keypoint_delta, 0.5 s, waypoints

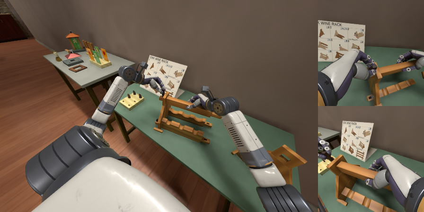R 176 433 457, -61 76 25, 36 -2 93, 23, tips 15 26 124, 20 64 126, 4 64 125, -13 63 122, -28 61 109. L 17 377 525, 62 73 -27, -41 1 -91, 4, tips 16 -37 124, 24 -56 125, 7 -57 125, -10 -43 56, -22 -42 51. Base. Head 40 44. Camera 1422, 0 69 72, 100 0 0

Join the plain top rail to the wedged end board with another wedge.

R501501501503499512492500484t500532488i500481493m500492497r501496499l501497499 L504505504498502501494503493t501484494i497509497m499509496r500501500l500500500 B500500500
